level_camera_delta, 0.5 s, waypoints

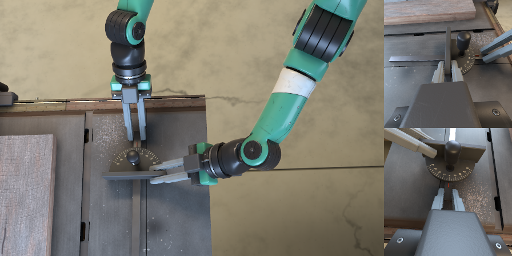R -130 927 248, 2 73 -68, -100 0 -3, 16. L -83 907 154, -84 54 -7, -9 0 100, 14. Base. Camera 942, -1 96 27, 100 1 0

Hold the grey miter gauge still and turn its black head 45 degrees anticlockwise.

R500501500500500500484 L499501514500473499486
